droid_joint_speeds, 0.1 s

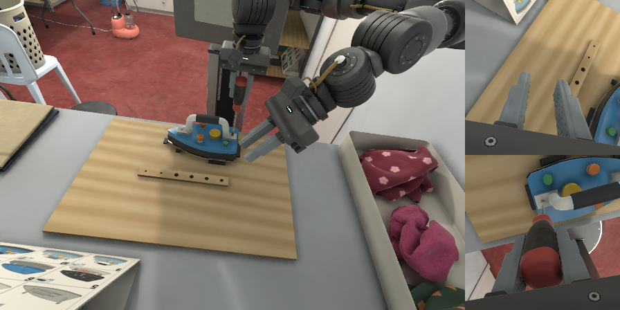R joints 118 -13 -101 100 -68 24 21, 391 91 1018, 1 0 -100, 7 -100 0, 29. L joints 104 43 -104 103 -38 10 -88, 605 141 1039, 30 -64 -71, -91 -42 0, 26. Torso joints 714. Camera 917 126 1367, -66 -3 -75, -17 98 11

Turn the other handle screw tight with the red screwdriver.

[0.18, -0.04, -0.09, 0.08, 0.12, 0.03, -1.14, 1.00, 0.00, 0.00, 0.00, 0.01, 0.00, -0.01, 0.01, 0.77, 0.001]
